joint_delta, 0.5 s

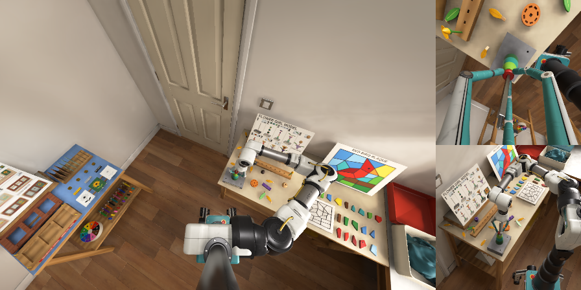R joints 77 53 -86 122 -103 82 90, 394 -129 167, 7 8 -99, -93 36 -4, 23, tips 0 -18 199, 15 9 199, -15 10 199. Torso joints 416. Base. Camera 51 -6 1154, 49 1 -87, 2 -100 0

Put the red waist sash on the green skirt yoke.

R493500497499491494500485t500508498i488494496m514491495 B500500500
